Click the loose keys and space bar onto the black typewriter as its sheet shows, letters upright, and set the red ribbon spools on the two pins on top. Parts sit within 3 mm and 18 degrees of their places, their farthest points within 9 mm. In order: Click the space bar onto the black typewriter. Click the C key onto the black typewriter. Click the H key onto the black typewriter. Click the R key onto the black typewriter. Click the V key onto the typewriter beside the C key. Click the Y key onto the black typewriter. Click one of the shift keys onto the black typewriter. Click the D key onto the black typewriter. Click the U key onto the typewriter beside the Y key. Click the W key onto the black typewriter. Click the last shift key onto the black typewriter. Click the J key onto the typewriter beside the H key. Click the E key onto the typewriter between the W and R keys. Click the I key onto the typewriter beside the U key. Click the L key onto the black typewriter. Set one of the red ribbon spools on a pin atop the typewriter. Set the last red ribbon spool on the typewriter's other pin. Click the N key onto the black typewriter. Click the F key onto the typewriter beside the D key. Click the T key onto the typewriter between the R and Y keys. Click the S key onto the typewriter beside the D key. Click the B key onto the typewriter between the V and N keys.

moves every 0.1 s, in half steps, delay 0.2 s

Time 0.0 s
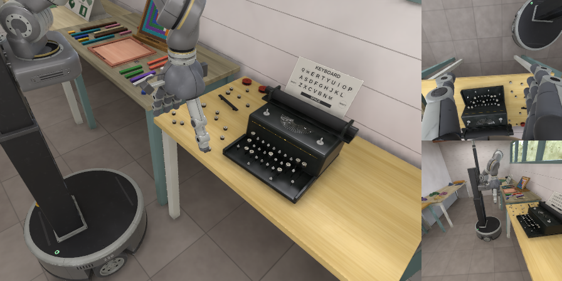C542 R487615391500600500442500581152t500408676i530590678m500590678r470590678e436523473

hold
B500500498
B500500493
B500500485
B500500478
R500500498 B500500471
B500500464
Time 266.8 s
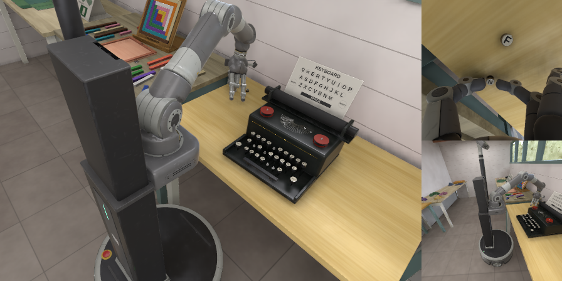C542 R535694566487599493515495401018t500477658i530622660m500517660r470625657e508582490

Rt500504500m500495500
Rt500504500m500495500
Rt500501499m500499499r500499501
Ri500499500m500498498r500494505
R500500500499498502500i500498502r500493506
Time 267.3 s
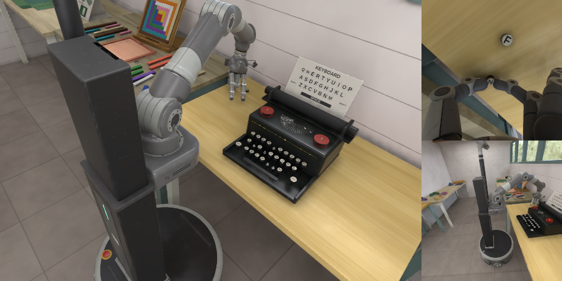C542 R535694566487599493515495401009t500480659i530622660m500513661r470625657e508582490

R500488496500492500500t500502499i500498502m500496499r500493506
R502474489503484499500i500499500m500496499r500493505
R503454479506466501500
R507442465510446503500i500499501
R511436453512428503500i500494504r500497502e516434440
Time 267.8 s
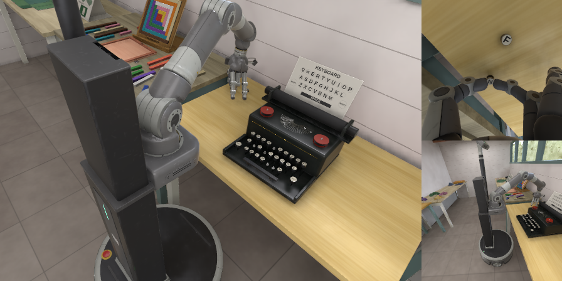C542 R536689564488599493530497405009t500480658i530616664m500512660r470614666e508577487

R509434448513418501500e516434433
R509436445513414501500i500498502e512438431
R510438443512414500500i500499501e508442431
R512440442510414499500
R512444440510412499500i500502498
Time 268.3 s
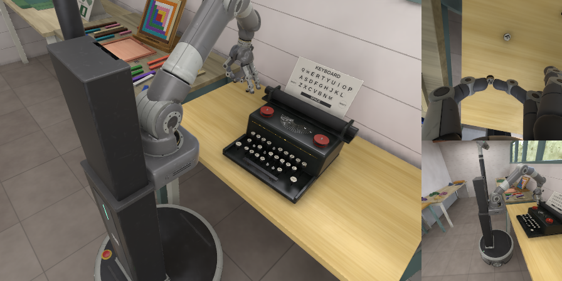C542 R539671550491600498588507453009t500480658i530614666m500512660r470611667e512559469

R510446439510412499500
R511448437511414497500
R514450436509412496500
R512452435507412495500
R513454434507414495500
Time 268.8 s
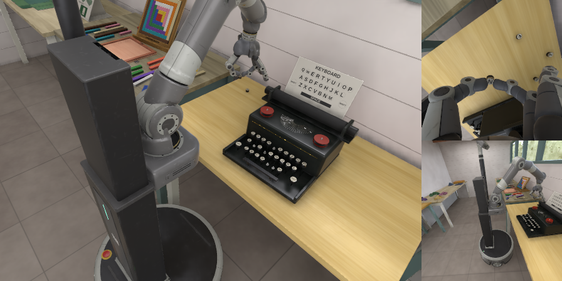C542 R541657535494600502596505527009t500480658i530610669m500512660r470611667e510547453

R511458433507416495500e482468432
R514464432506420494500e477472436
R514468432504424493500e468474443
R512472431504428493500
R513476429504432493500
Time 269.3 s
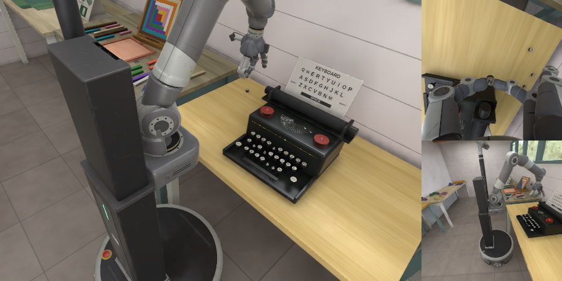C542 R545645514498600507540494592009t500480658i530611668m500512660r470611667e502536430

R514480427504434493500
R512486426502436492500
R513492425502438492500
R515498421502442492500
R518506413502444492500
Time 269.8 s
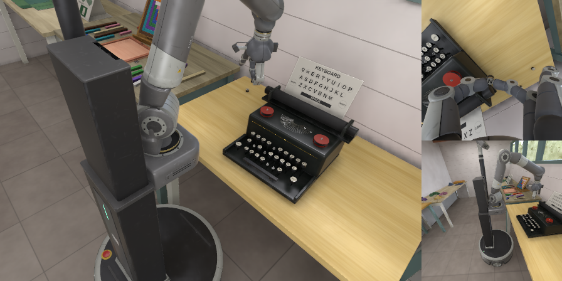C542 R549640494500599511477489597009t500480658i530611668m500512660r470611667e488530420

R516512408502446492500
R520522398501448491500
R522532390500452493500
R521544387500460493500
R522554390500466493500
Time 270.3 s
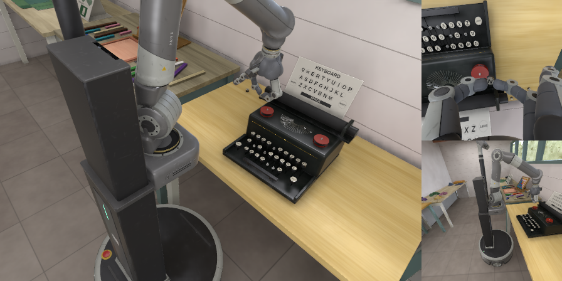C542 R554645467502599514433491573009t500480658i530611668m500512660r470611667e476528418

R520560394500472496500
R521564396499480497500
R520568398499486497500
R518570404498488496500
R516568419498492496500e554516450
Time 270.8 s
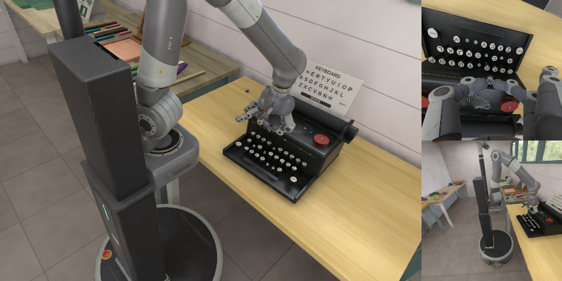C542 R560660440502599515417493556009t500480658i530611668m500512660r470611667e482529413

R512562435499496497500
R509550452498498499500
R505538471498498499500
R504524486
R501512494
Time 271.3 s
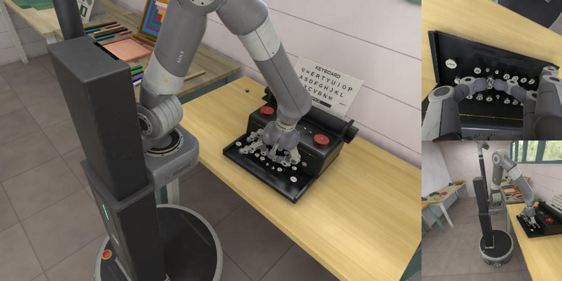C542 R563678421502599516414494551009t500480658i530611668m500512660r470611667e498534400

R501504498m500496497
hold
hold
hold
hold
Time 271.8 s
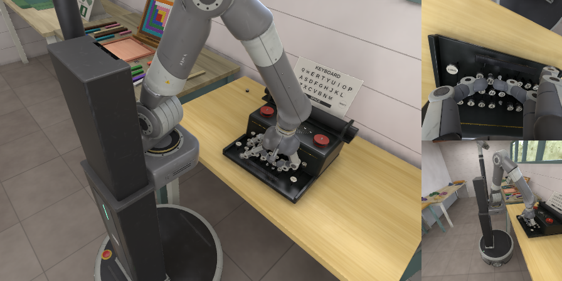C542 R563679420503599515414495551009t500480658i530611668m500512660r470611667e499535399

R500504504500502500500
R500508507500504500500
R502508508499504502500
R501508505
R501508503500502500500
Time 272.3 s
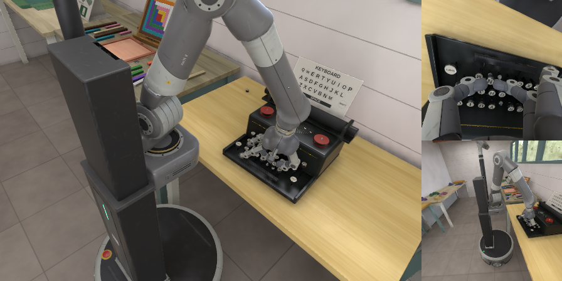C542 R564681422503599515415494553009t500480658i530611668m500512660r470611667e501535399

R500508500
hold
hold
R499500502
hold
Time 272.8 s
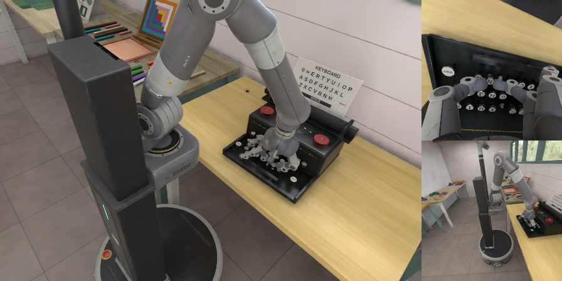C542 R564682422503599515416494553009t500480658i530611668m500512660r470611667e502536399

Rt500502499i500505497m500497499
R500502500t500501500i500502499m500499500
Rt500499500i500499500m500501500
R500498500t500497500m500502500
R500496500i500497502m500503500
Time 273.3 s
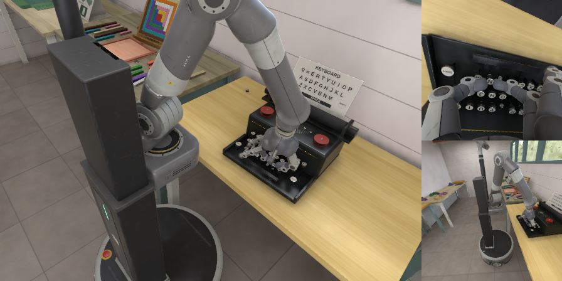C542 R564682422503599515416495553009t500480658i530612667m500512660r470611667e502536399

Rt500498500i500504498m500505500r500503498
Rt500501500i500507495r500508494
Rt500502500i500511492r500510492
Ri500510492r500509493
R500500500497500501500t500506499i500508493m500496500r500507494
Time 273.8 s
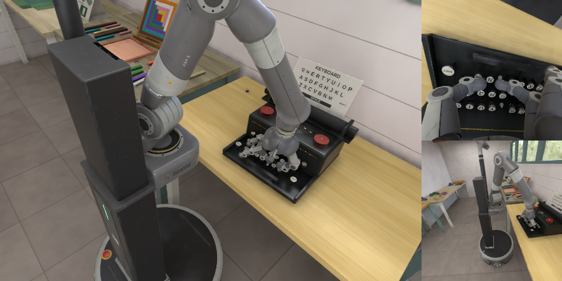C542 R564682422503599515416494553016t500478658i530617664m500517660r470617663e502536399

R500500500494502503500m500495500
R502498501489506507500t500505500
R503500499486508513500t500504500m500495500
R501502498486506513500t500503500m500495500
R501506498492504507500t500504500m500495500
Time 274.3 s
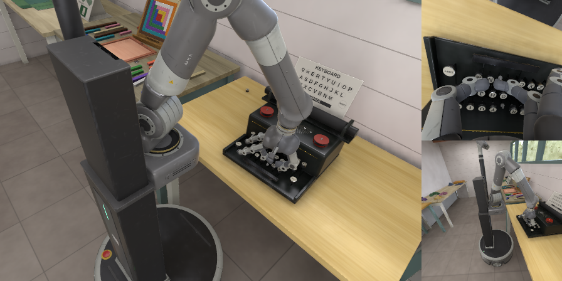C542 R564682422498600507418494557005t500484658i530621660m500513660r470624657e504536403

R500510500t500504500m500496500
R500512500t500504500
R497516501t500504500
Rt500499500
Rt500499500i500502499m500498499r500497503
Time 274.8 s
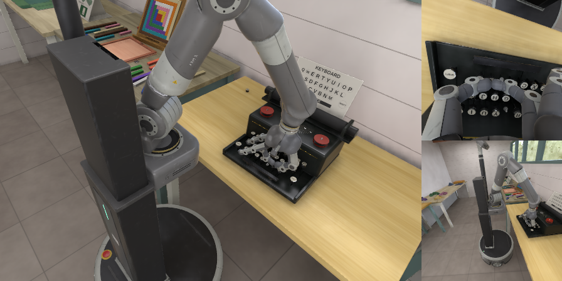C542 R564683421495600504419494559000t500488657i530621660m500508660r470624657e507537404

R495504501i500500499
R496496500i500499501r500495504
R497494501i500495504r500494505
R500496500500500500500r500495504
Ri500497502
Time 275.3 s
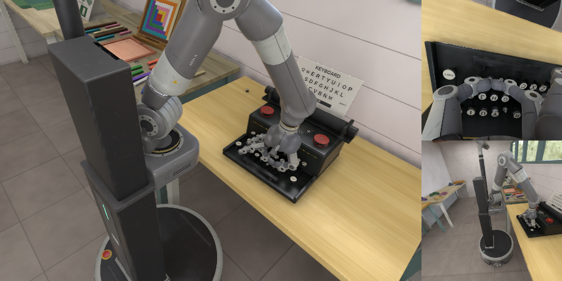C542 R564682421495600504419494558000t500487657i530621661m500508659r470619661e506537404

Ri500498501r500498502
R499498502i500499501
R495486504t500496501i500501499m500504501r500501499
R489474512500502500500t500488502i500506496m500513501r500505496
R474458533500508500500t500484502i500508493m500519501r500508493
R457448558500512500500t500486501m500516500r500507494
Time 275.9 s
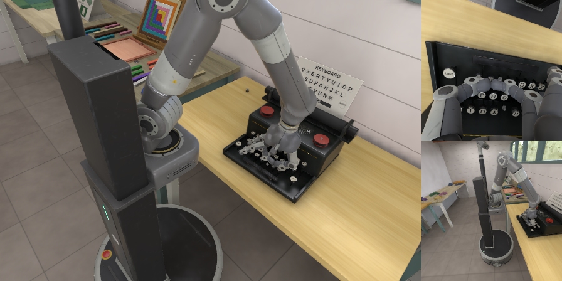C542 R563680422495600504419494559001t500485657i530617663m500510660r470617664e503536405

R442444577500516500500
R435444592500518500500
R434450598499520502500t500498499
R434454603499520502500
R438460607502522501500
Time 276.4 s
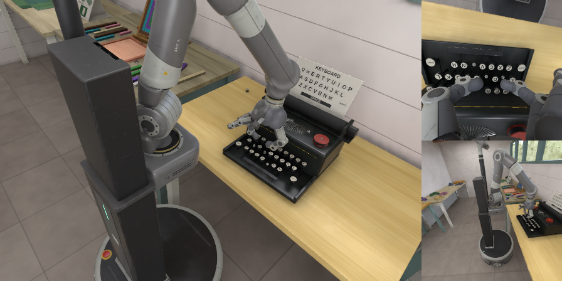C542 R549666441496600504428495570034t500470658i530624657m500528660r470624657e482529416

R442464612502522501500
R451470617501524503500
R458476621501526503500
R469484625502526501500
R479492629502526501500
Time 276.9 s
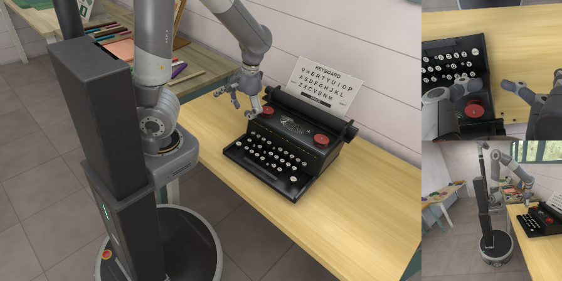C542 R535656469498600503443496582035t500470658i530624657m500528660r470624657e472528420

R491502631502528501500
R503512631502528501500
R516522629503526499500
R528532624503524499500e599550569
R537540620503524499500
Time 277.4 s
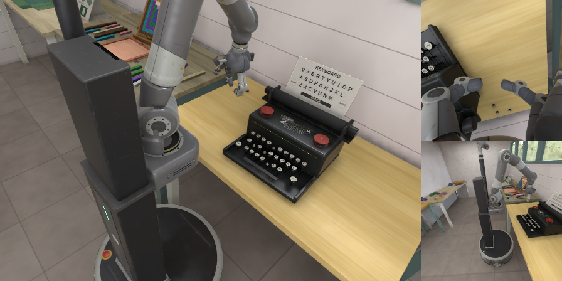C542 R530655504498600503467497594035t500470658i530624657m500528660r470624657e493533428

R542548615503522499500
R547554610504522498500
R552556606504520498500
R556560604503518499500
R557564597503518499500
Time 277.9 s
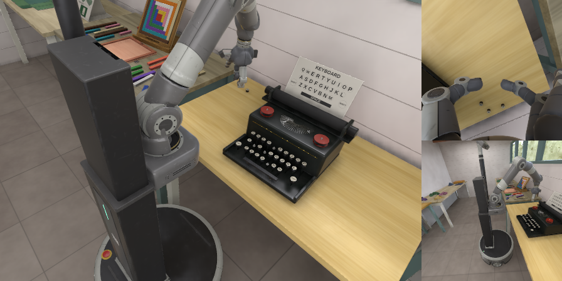C542 R541668539499600503492496600035t500470658i530624657m500528660r470624657e518554456

R551562583504516498500
R544556567504512498500
R533546547504508498500
R524538530504506498500
R516526516
